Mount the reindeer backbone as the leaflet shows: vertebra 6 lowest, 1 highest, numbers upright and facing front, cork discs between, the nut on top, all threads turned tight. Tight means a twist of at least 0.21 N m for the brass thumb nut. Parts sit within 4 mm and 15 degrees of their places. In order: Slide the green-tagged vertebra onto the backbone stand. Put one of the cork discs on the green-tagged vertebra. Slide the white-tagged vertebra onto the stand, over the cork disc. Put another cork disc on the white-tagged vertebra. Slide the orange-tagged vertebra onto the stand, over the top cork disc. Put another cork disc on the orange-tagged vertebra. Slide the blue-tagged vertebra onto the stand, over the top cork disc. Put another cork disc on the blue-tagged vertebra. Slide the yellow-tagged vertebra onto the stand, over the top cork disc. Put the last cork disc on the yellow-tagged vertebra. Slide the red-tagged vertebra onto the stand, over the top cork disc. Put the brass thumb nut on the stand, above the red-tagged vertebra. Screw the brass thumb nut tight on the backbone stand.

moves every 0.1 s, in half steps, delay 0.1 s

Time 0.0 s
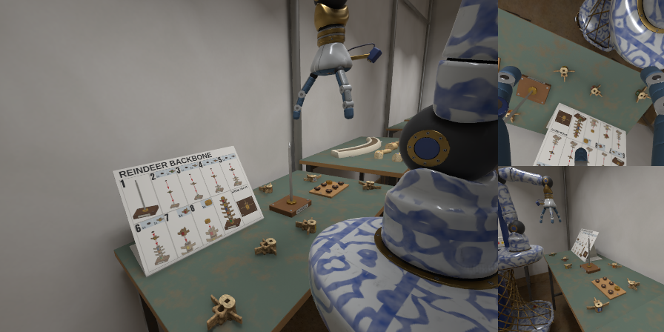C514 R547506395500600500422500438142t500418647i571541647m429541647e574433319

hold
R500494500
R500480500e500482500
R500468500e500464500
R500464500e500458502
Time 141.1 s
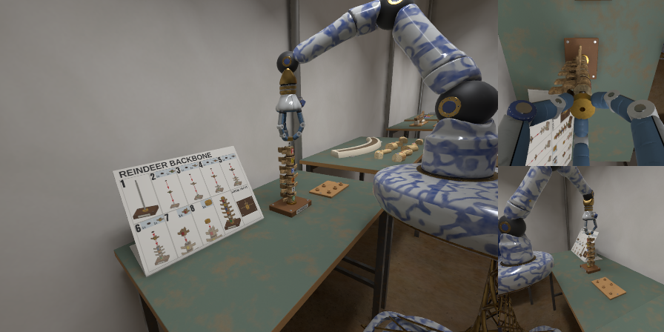C514 R532529461497600500526501403024t500482646i519511646m483510647e608440441

R500502500
hold
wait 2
R502500500
R502504500
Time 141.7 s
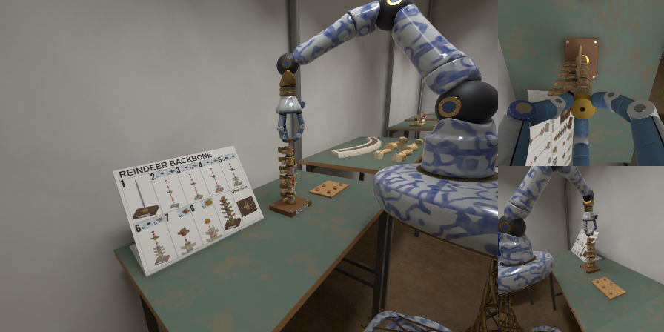C514 R532529461497600500526501403024t500482646i519511646m483510647e608440441

R500506500
R500508498
R500510498
R500510500
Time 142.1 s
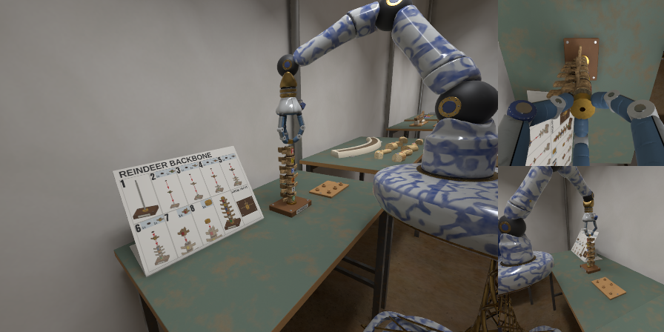C514 R532531461497600500526501403024t500482646i519511646m483510647e608441441

R500508500
R502506500
R502504500
hold
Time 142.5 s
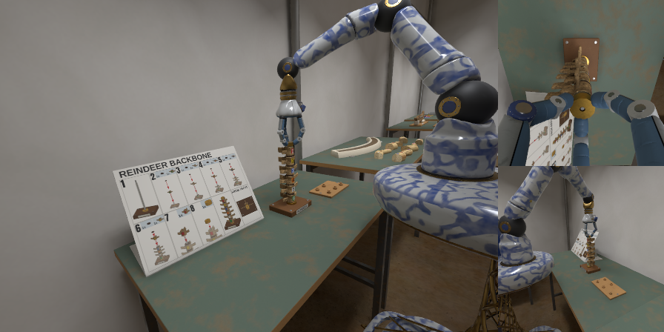C514 R532533461497600500526501403024t500482646i518511646m483510647e608441442

hold
R500500500500546500500
R500500500498592502500
R500500500498608502500t500510496i488493495m513490493
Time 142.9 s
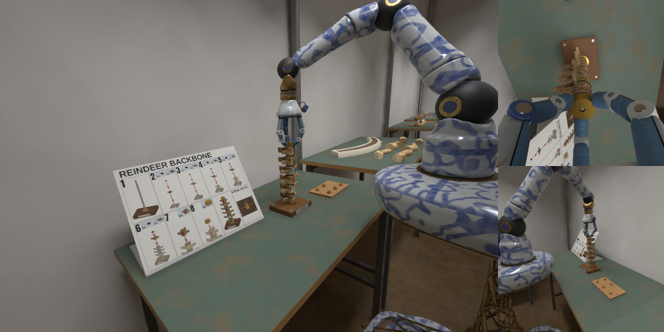C514 R532533461497600500492500400024t500481646i519510646m483510647e607440439

R500502500496608499500
R500500500496608499500
R500500500498610500500
R498502500498610500500
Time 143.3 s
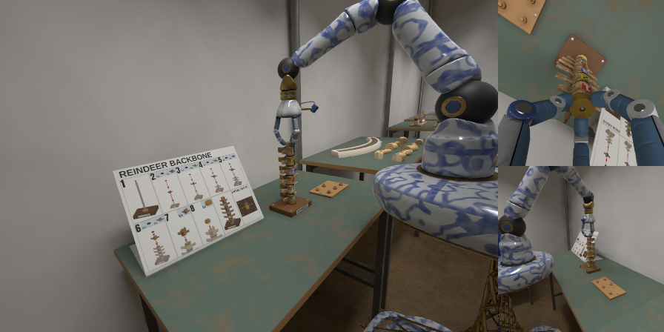C514 R532533461497600500421498439024t500481647i519510646m483510647e603437433

R498502500498610502500
R498500500498608502500
R498500500498610500500i487496494m511491493
R498502500496610499500
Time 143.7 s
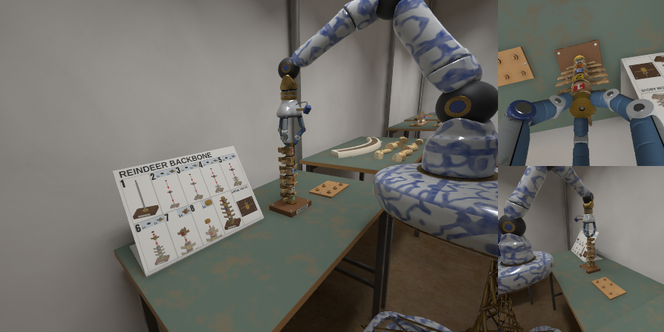C514 R532533461497600500402497517024t500481647i519510646m483509646e601436429

R498502500498610502500
R498500502498608502500
R498500502498608502500e493500491
R498500502498608502500
